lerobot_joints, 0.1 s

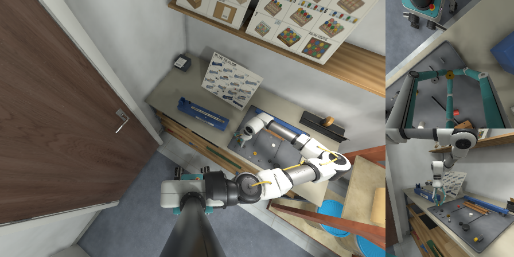R joints 84 83 -108 117 -103 69 -131, 343 -359 44, -1 0 -100, 98 -20 0, 18, tips 0 -14 198, 13 9 199, -14 9 199. Torso joints 404. Base. Camera 42 -12 1103, 36 0 -93, -3 -100 -1
{"j1.pos": 83.9, "j2.pos": 82.5, "j3.pos": -107.7, "j4.pos": 117.4, "j5.pos": -103.1, "j6.pos": 69.2, "j7.pos": -131.0, "grip.pos": 10, "thumb_x.pos": 0.0, "thumb_y.pos": -14.2, "thumb_z.pos": 198.2, "index_x.pos": 13.0, "index_y.pos": 8.7, "index_z.pos": 198.8, "middle_x.pos": -13.8, "middle_y.pos": 8.6, "middle_z.pos": 198.6, "t1.pos": 404.1, "forward.pos": 0.0, "left.pos": 0.0, "turn_left.pos": 0.0}

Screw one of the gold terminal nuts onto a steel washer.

{"j1.pos": 84.1, "j2.pos": 82.6, "j3.pos": -107.4, "j4.pos": 117.5, "j5.pos": -102.8, "j6.pos": 69.7, "j7.pos": -131.1, "grip.pos": 2, "thumb_x.pos": 0.0, "thumb_y.pos": 4.2, "thumb_z.pos": 191.3, "index_x.pos": -10.4, "index_y.pos": -6.1, "index_z.pos": 187.8, "middle_x.pos": 9.9, "middle_y.pos": -5.5, "middle_z.pos": 188.2, "t1.pos": 404.1, "forward.pos": 0.0, "left.pos": -0.1, "turn_left.pos": 0.0}
